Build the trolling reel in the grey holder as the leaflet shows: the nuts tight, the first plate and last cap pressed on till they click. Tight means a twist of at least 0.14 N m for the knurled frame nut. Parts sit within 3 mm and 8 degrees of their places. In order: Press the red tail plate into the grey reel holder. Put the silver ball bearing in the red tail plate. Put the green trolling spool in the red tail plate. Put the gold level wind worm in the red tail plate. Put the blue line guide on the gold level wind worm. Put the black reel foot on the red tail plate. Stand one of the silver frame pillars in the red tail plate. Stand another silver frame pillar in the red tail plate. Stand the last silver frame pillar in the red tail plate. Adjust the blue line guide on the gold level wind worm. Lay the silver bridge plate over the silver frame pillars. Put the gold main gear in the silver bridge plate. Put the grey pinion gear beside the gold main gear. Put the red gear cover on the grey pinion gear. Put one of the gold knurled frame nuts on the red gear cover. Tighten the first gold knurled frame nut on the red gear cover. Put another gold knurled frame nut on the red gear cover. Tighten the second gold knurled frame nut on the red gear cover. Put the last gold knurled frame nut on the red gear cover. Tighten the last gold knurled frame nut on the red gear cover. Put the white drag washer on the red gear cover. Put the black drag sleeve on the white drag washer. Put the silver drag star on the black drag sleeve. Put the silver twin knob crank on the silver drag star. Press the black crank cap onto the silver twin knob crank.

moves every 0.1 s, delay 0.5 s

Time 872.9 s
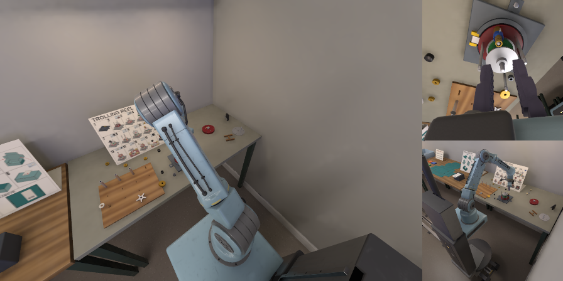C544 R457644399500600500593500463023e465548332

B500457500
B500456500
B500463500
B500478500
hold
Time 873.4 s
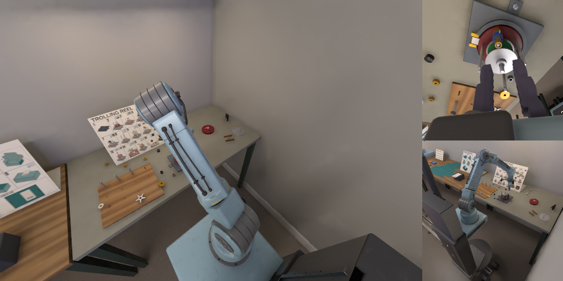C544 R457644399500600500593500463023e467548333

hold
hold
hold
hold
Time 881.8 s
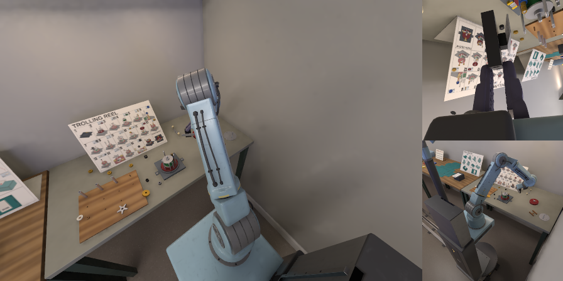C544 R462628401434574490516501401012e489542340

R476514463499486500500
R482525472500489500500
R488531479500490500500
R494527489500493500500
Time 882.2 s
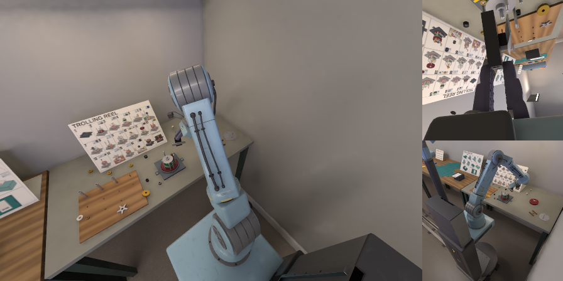C544 R450628382438574475539502408012e485538333

R497520496500496500500
R500510499500498500500
hold
hold
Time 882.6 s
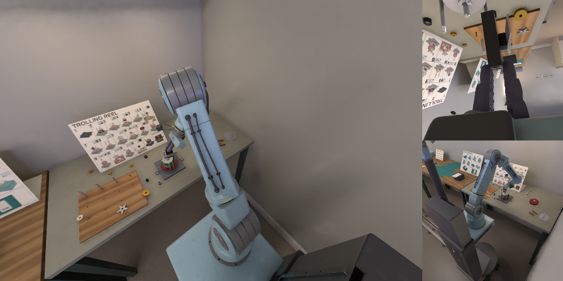C544 R442638369444574464555501417012e480541333

hold
R499503500
R499507500
R499509500
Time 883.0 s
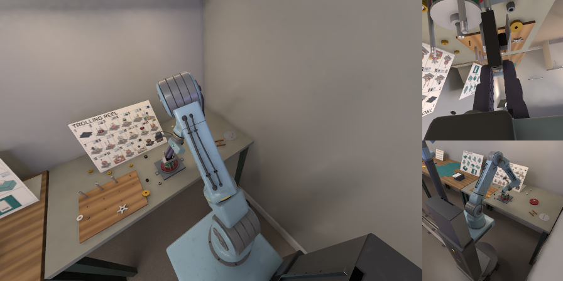C544 R441643368445574461559501419012e478543336

R500508500
R500505500500500501500
hold
hold
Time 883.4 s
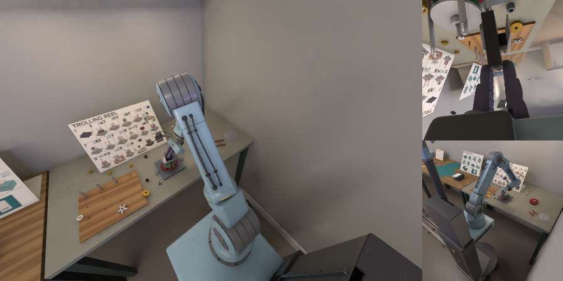C544 R441645368445574461559501419012e477544337

hold
R500504500
R500509500
R500515500
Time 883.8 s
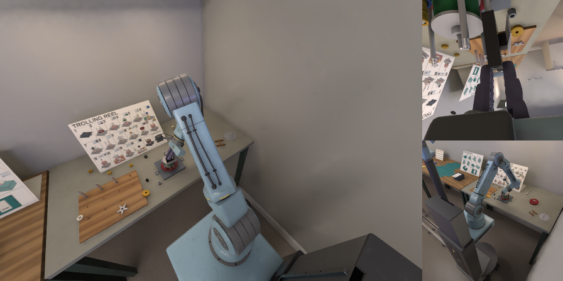C544 R441647368445574461559502419012e477546338

R500518500
R500518501
R500514500
R500509500
R500505500e495504501
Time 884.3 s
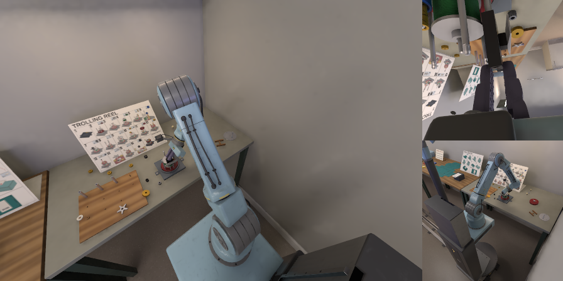C544 R441650368445574461559502419012e476548340

R500502500
hold
hold
R500500500500500500510
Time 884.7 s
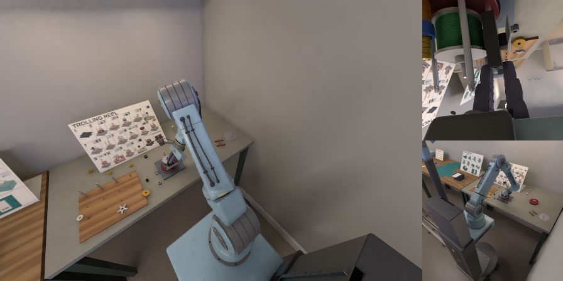C544 R441656368445574461559502419012e475551343

R500500500500500500504
hold
R500499501
R500497501
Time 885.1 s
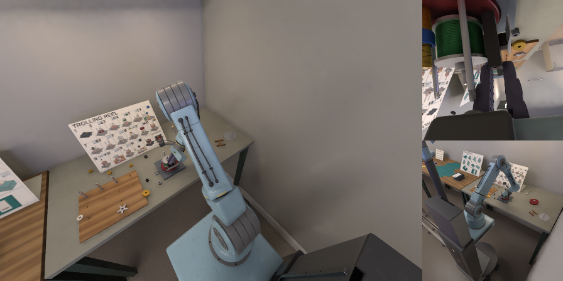C544 R441657368445574461559501419012e473552343

R499487501
R497477499501498499500
R489473496502495497500
R478475493504493495500
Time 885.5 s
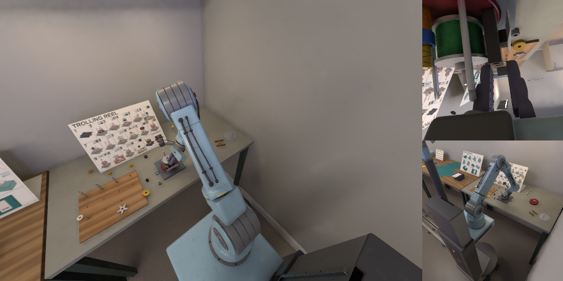C544 R441657368445574461559501419016e473552343

R466485491506491493500
R457493488507488492505
R453499487508487491500
R454500487510486491500
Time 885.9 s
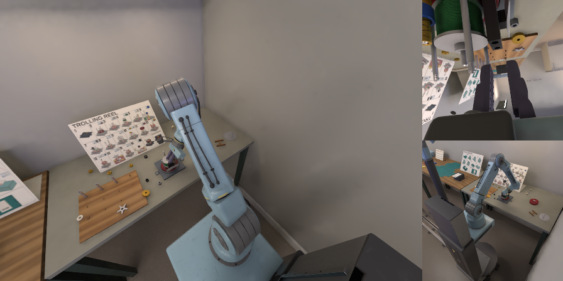C544 R439649368447575460562502421016e474547338

R454500487511485492500
R453500486511485492500
R453501486512485493500
R453500486513485494500
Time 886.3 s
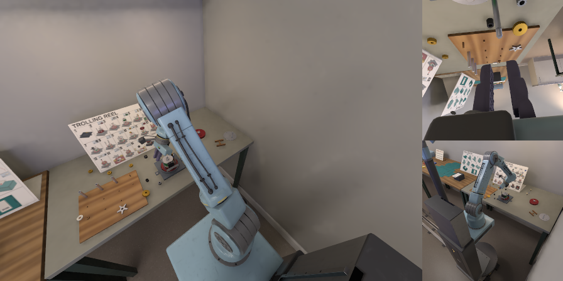C544 R422645364464585461574501433022e464546328

R454500487513484494500
R454501487513485495500
R454505487512486496500
R456511487512487497500
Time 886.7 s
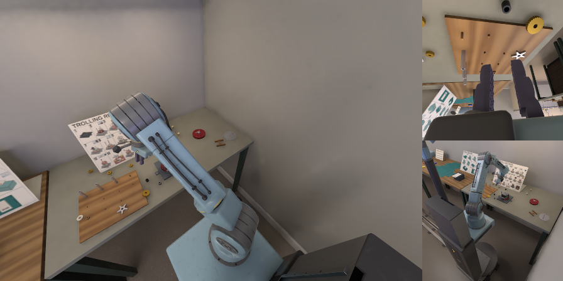C544 R401645358482594470587501451021e451552319

R463521489511488498500
R473528492509490499500
R485527496506493499500
R494520498504496499500
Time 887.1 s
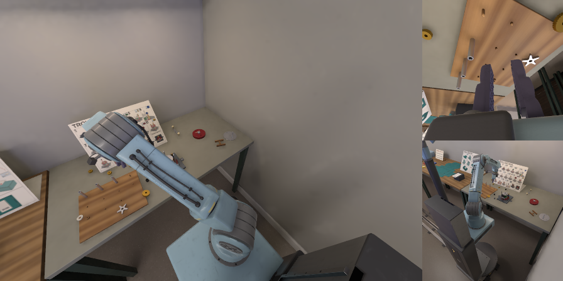C544 R381645353496599486596500473021e438561310

R499510500
hold
hold
hold
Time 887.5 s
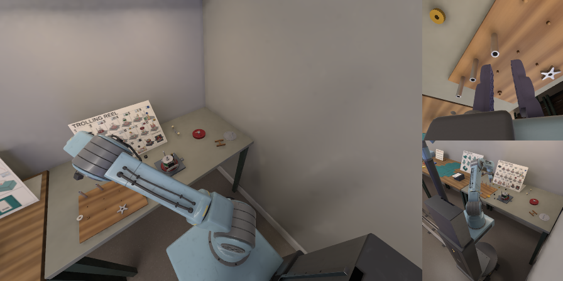C544 R369655349500600499599500488021e430573305

R500503500
R501506500
R501510499
R500512499
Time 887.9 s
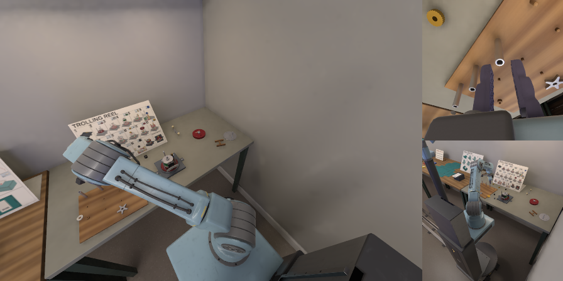C544 R368658349500600501599500489021e428574305

R500512500
R500510501
R500507500
R500505499
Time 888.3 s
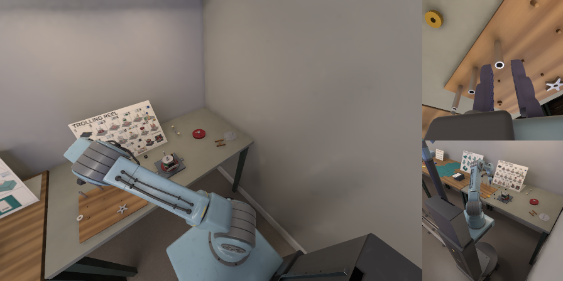C544 R368660349500600501599500489021e428575305

R501502499
R502501500
hold
hold
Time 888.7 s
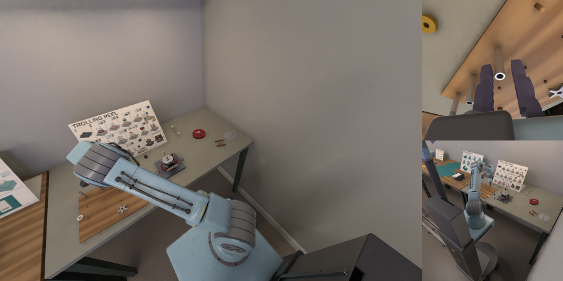C544 R368665349500600501599500489021e427577305

R500500500500500500479
hold
hold
hold
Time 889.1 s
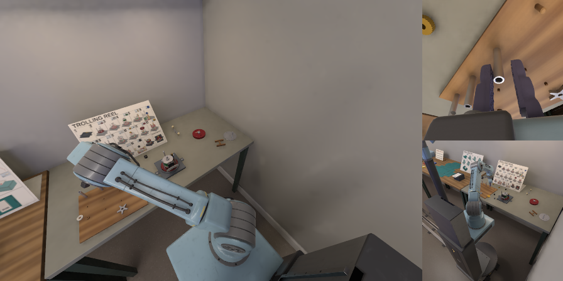C544 R369665349500600501599500489021e427577305

hold
hold
hold
hold
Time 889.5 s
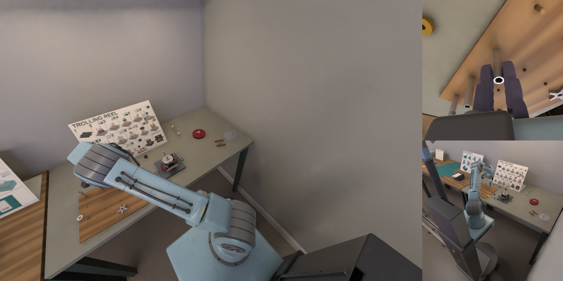C544 R369665349500600501599500489012e427577305

R500488500e502494495
R500476500500499501500
R503465501500497501500
R508459505500495500500
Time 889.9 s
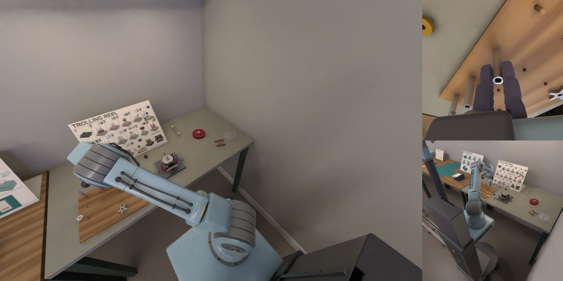C544 R369665349500600501599500489011e427577305

R516458510500492499500
R525462515500489499500
R532468519500487500500
R536474521500487500500
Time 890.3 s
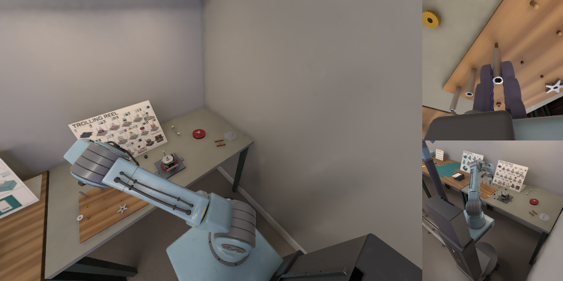C544 R369657349499600501600501491011e429572304

R539479522500486500500
R540483523500485500500
R541487524500484500500
R540491524500485499500
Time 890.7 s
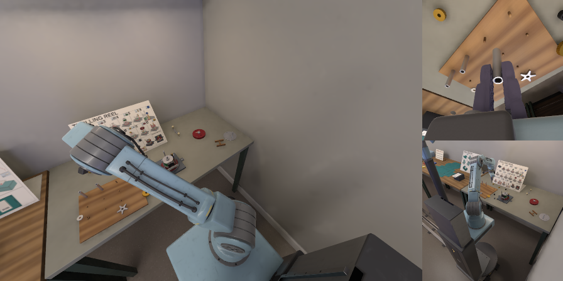C544 R379640355500600501600500506011e438560306

R541493524500486499500
R542495524500486500500
R543499525500486500500
R543504525500487500500
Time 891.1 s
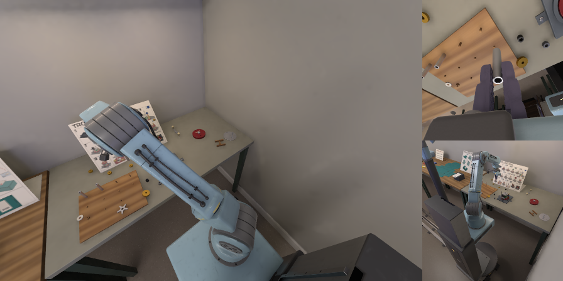C544 R397633364499600501596500528011e450549312

R538510522500489500500
R533513519500491500500
R521515512500494500500
R510514506500496500500
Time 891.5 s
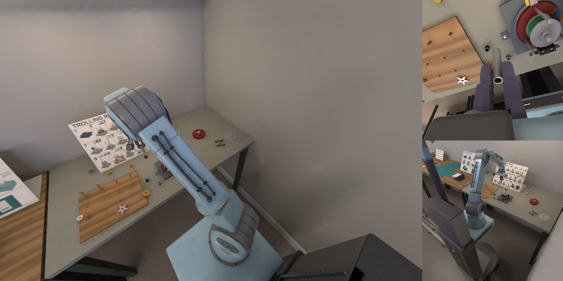C544 R415631375500600501588500548011e461543318

R504508502
R501502501
hold
hold
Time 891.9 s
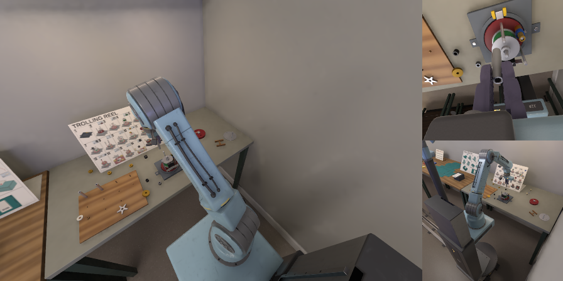C544 R429636382500600500580500560011e467542324

hold
hold
R500503500
R500506500
R500507500
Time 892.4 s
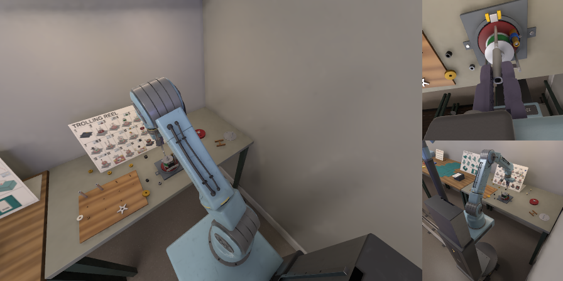C544 R430638383500600500579500561011e467543325

R500505500
R500505500
R500505500
R500509500e494504499
R500513499e492506501
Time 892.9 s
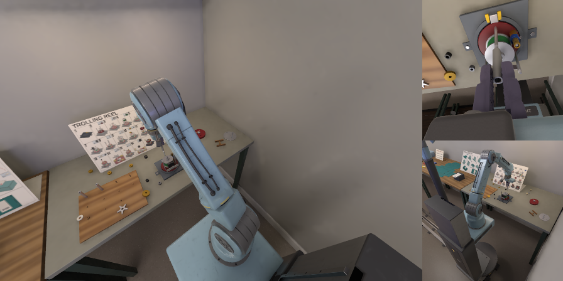C544 R430640383500600500579500561011e466544326

R500520500e493508505
R500525500e493511508
R500530500e492514510
R500529500e492514510
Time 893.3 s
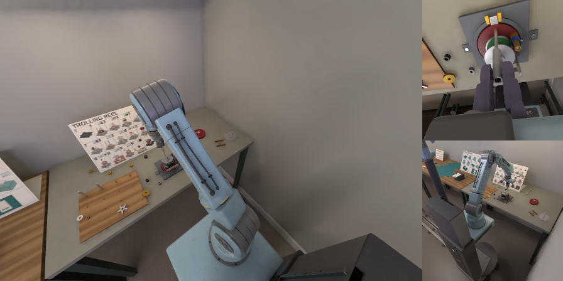C544 R430643383500600500579500561011e465545326

R500523500e493511508
R500516500e495508506
R500510500e497505504
R500506500e498503502
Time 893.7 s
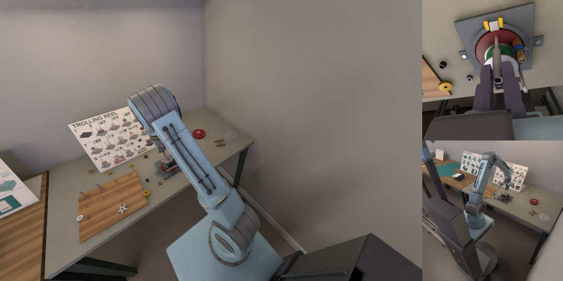C544 R430653383500600500579500561011e461549329

R500503500e499502501
Re500501500
hold
hold
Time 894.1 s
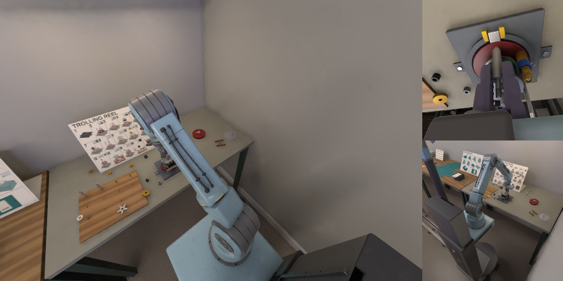C544 R430661383500600500579500561011e459553332

R500500500500500500510
R500500500500500500507
hold
hold
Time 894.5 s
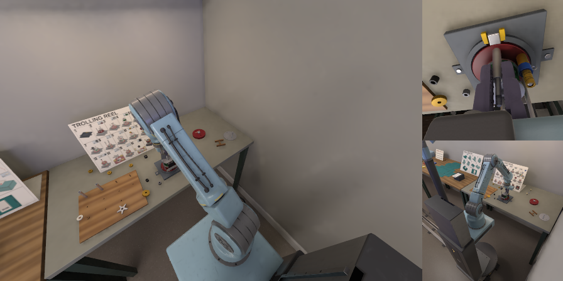C544 R430662383500600500579500561011e459554332

hold
R499499499
R499497499
R499488499
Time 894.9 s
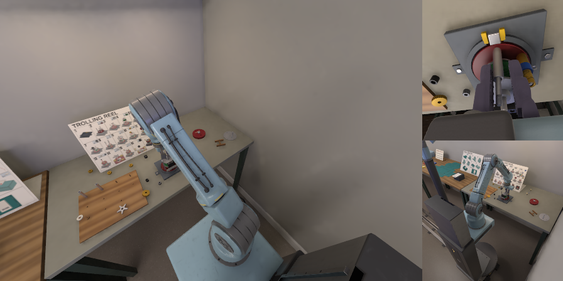C544 R430662383500600500579500561018e459554332

R499478500
R500470500
R499467500
R496470497500501499500
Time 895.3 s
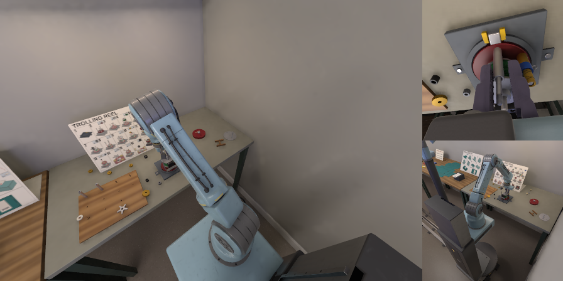C544 R430661383500600500579500561018e459553332

R489476493500502499500
R476481486500504500500
R465486478500505500500
R457490473500506500500
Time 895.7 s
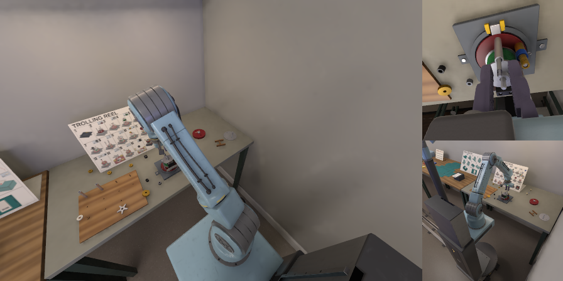C544 R429649383500600500579500561018e462548328

R455494472500507500504
R455498473500508500500
R455500472500509500500
R456502472500509500500
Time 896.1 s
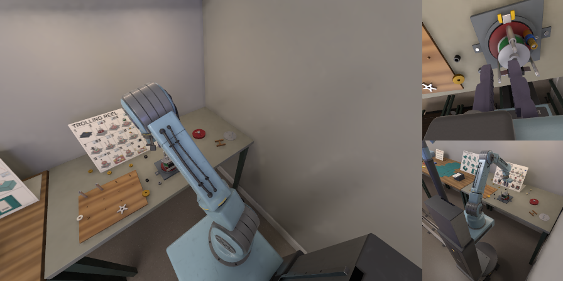C544 R420641377500600501582500557018e460545321

R455504472500509500500
R456506474500509500500
R455507473500509501500
R457510473500508501500
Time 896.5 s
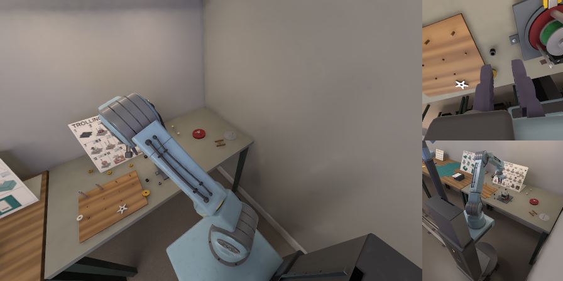C544 R401639365500600501588499547022e451549314

R457512473500508500500
R457516474500508500500
R460519476500507501500
R465523479500506501500
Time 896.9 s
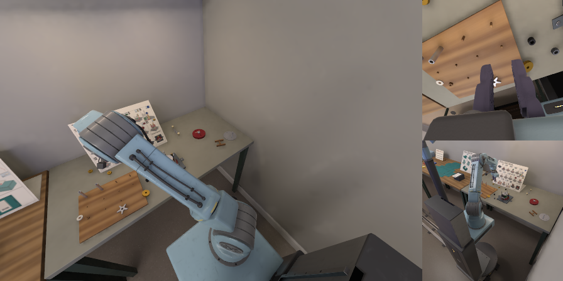C544 R381641354500600501594499534022e440558308

R473525483500505500500
R483523489500503500500
R492516496500502501500
R498508499
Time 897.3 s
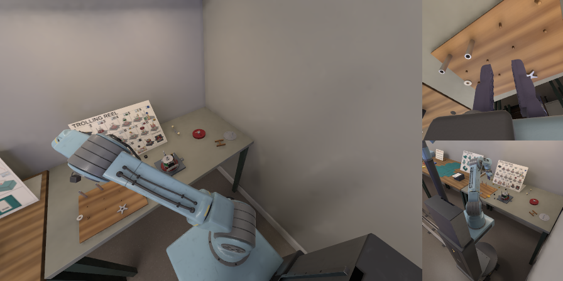C544 R362648343500600501597500523022e429572303

hold
R500500500
hold
hold
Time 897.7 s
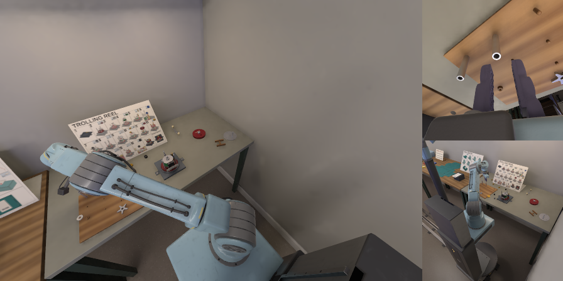C544 R354657338500600501598500517022e424583302

R500503500
R501507500
R501511500
R500512500
R500512500
